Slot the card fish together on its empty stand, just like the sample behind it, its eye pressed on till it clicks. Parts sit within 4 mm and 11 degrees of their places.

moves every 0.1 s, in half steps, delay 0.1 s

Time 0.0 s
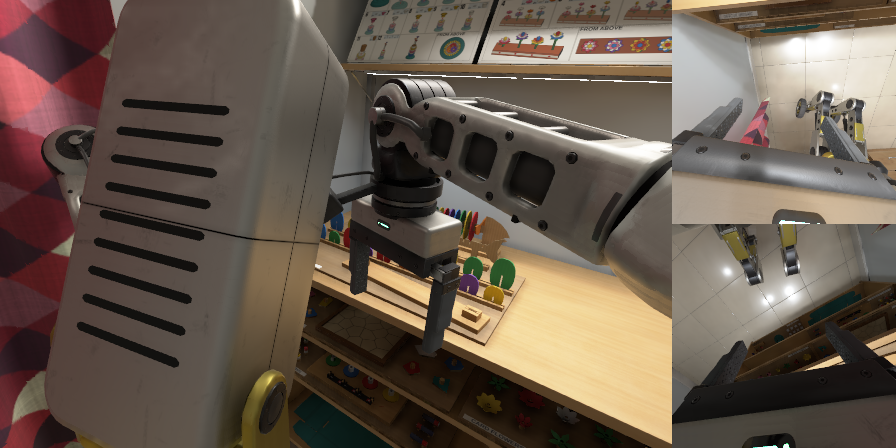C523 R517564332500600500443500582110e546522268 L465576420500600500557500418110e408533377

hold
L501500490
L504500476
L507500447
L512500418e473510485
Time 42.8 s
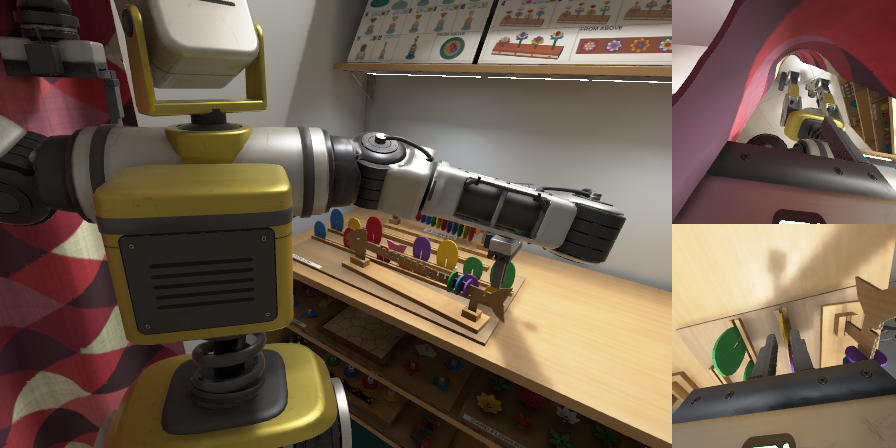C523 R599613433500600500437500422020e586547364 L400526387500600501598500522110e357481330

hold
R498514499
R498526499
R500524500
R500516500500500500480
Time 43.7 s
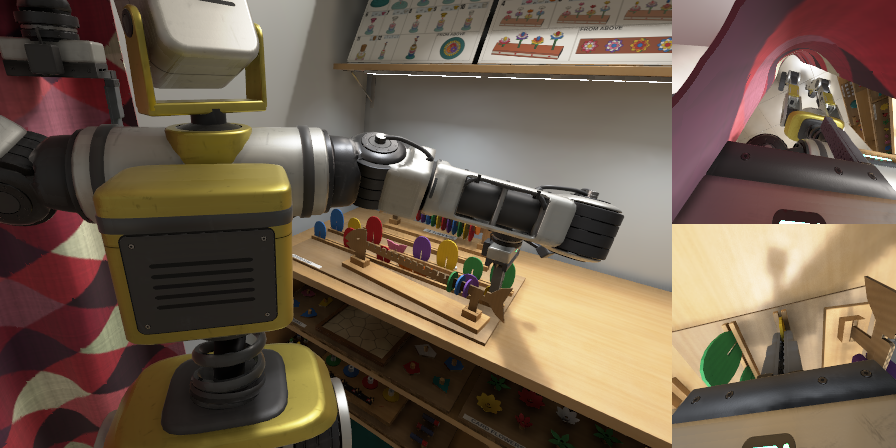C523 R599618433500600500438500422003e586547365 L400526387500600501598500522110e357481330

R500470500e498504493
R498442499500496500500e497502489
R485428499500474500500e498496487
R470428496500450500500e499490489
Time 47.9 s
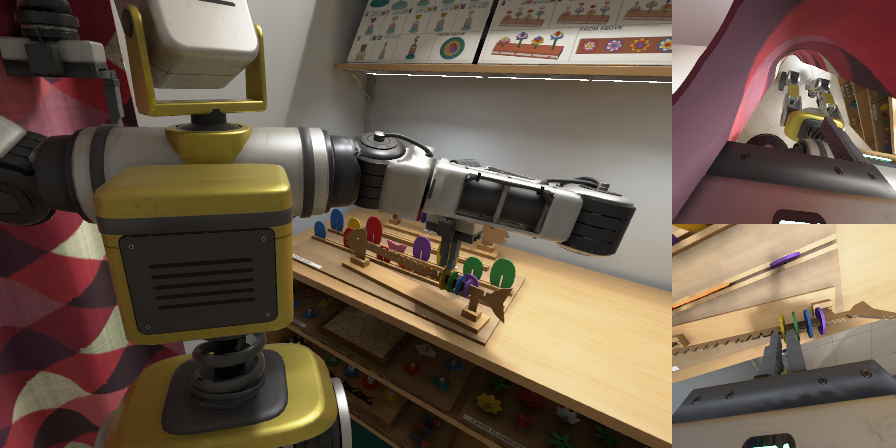C523 R566600431500600500571500429009e586543362 L400526387500600501598500522110e357481330

R475498589500544500500e512484600
R472508606500560500500
R470516612500570500500
R467522613502576501500
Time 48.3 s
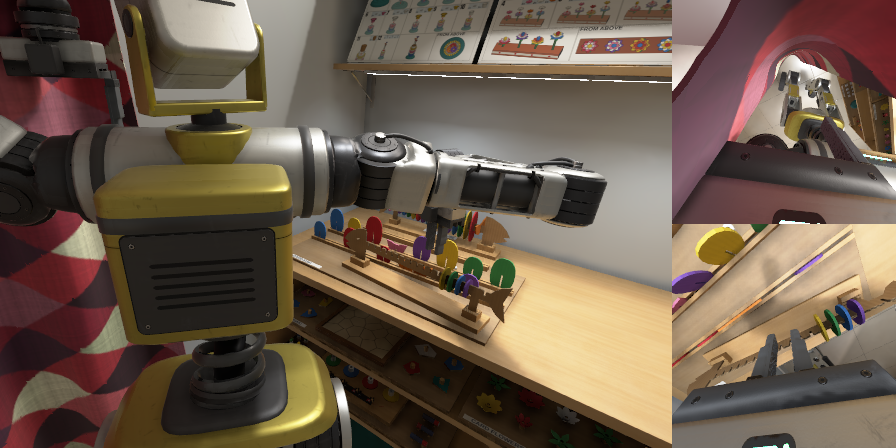C523 R562599446500600500551500414020e588539382 L400526387500600501598500522110e357481330

R467526613502578501500
R469530614500578500500
R470534612500578500500e441474617
R468534612503574499500
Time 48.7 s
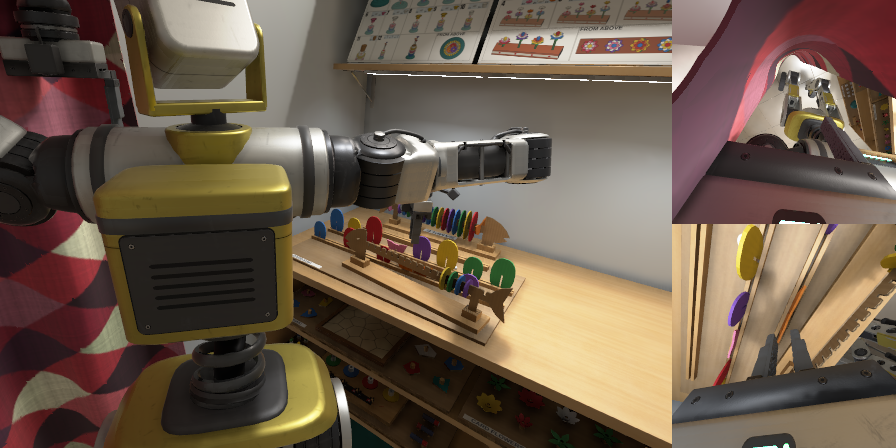C523 R555604474500600499490499401020e581531410 L400526387500600501598500522110e357481330

R469532614503566499500
R473538596502550501500
R481538572502534501500
R491532541502520501500
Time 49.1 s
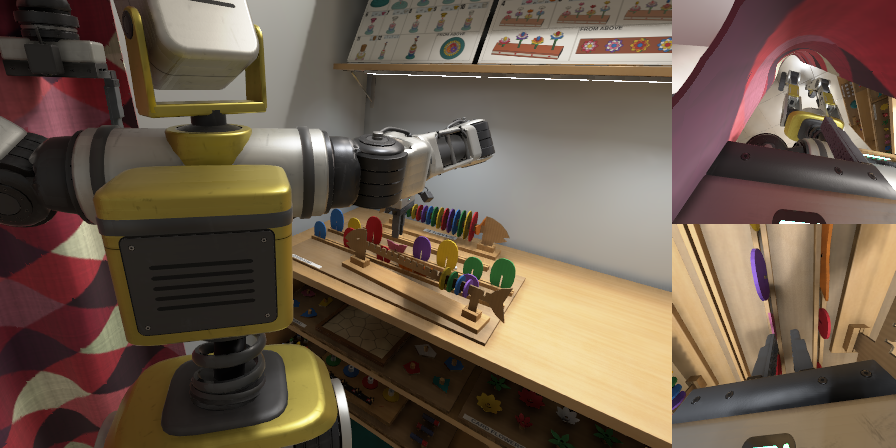C523 R548612497500600500445500417020e565531432 L400526387500600501598500522110e357481330

R497522516
R501512504
R500506500
hold
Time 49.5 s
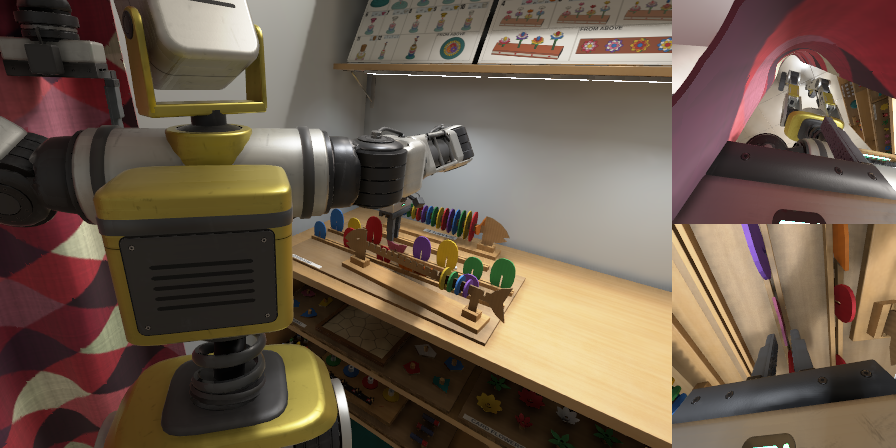C523 R546617503500600500437500422020e559534437 L400526387500600501598500522110e357481330

hold
hold
hold
R503516499
R503532499
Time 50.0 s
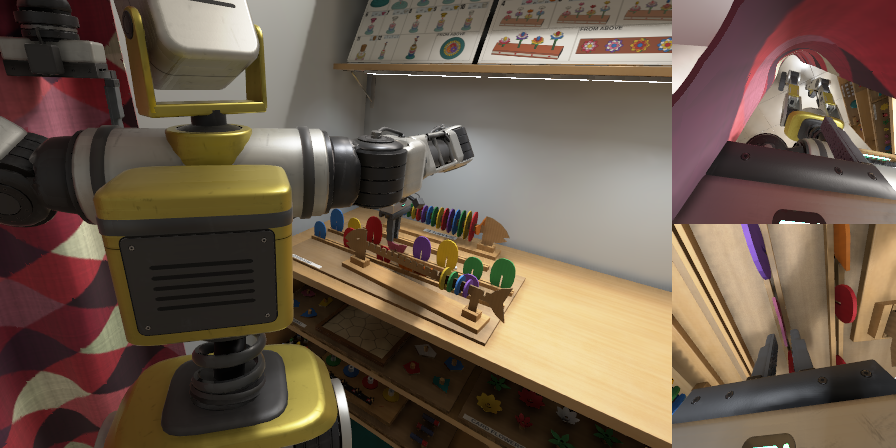C523 R546617503500600500438500422020e559534437 L400526387500600501598500522110e357481330

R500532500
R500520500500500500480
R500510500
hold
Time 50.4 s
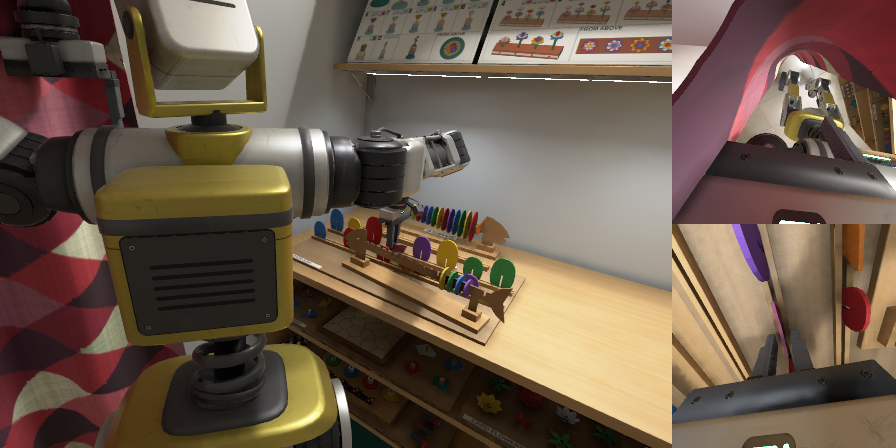C523 R547623502500600500438500422008e558537438 L400526387500600501598500522110e357481330

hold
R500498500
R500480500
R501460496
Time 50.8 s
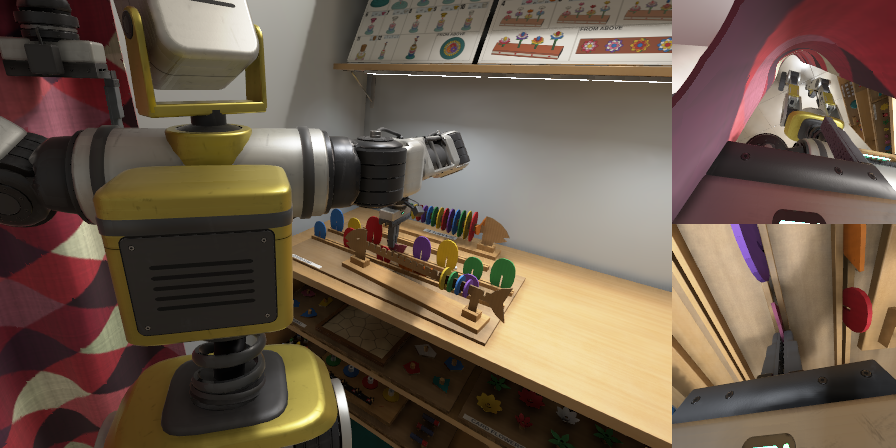C523 R547623502500600500438500422003e558537438 L400526387500600501598500522110e357481330

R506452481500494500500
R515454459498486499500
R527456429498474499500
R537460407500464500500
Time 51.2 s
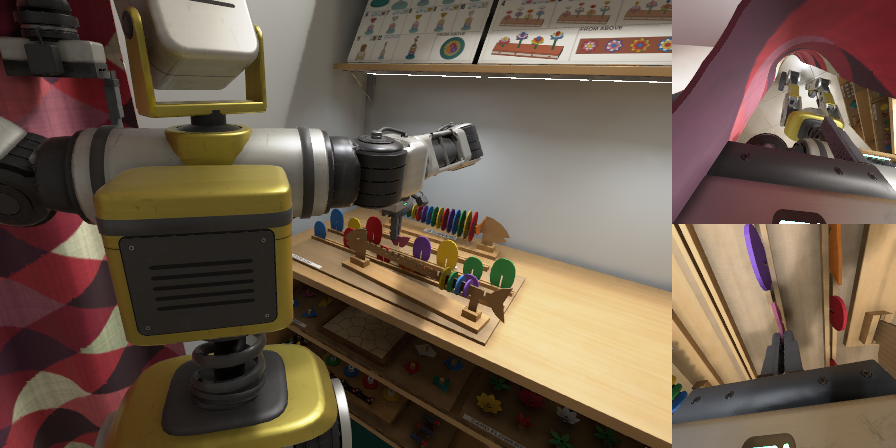C523 R548614498500600500442500419004e564532433 L400526387500600500598500522110e357481330

R538462395499454502500
R539466393497448501500
R539468393498444499500
R540468391498444499500
